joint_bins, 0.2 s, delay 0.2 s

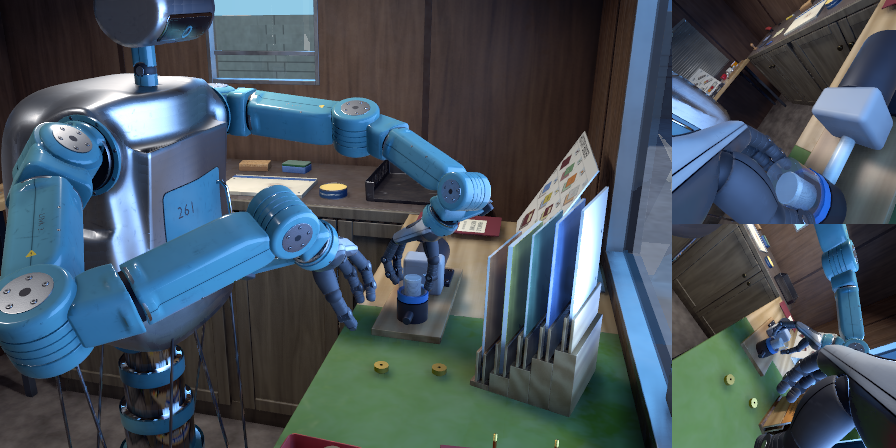R joints 57 56 -47 113 -86 60 129, 470 -170 185, 34 15 -93, 0 99 16, 50, tips 15 14 124, 21 79 125, 4 79 125. L joints 93 5 -111 45 114 -109 -163, 494 145 95, -1 -1 -100, 93 -37 0, 50, tips 16 -13 125, 21 -79 126, 4 -77 125. Torso joints 337. Base. Camera 692 -979 602, -28 90 -33, 96 29 -2

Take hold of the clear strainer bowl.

128 128 128 128 128 128 128 134 128 128 128 128 128 128 128 128 128 128 128 128 128 128 128 128 165 128 133 128 128 123 128 128 122 128 128 128 128 128
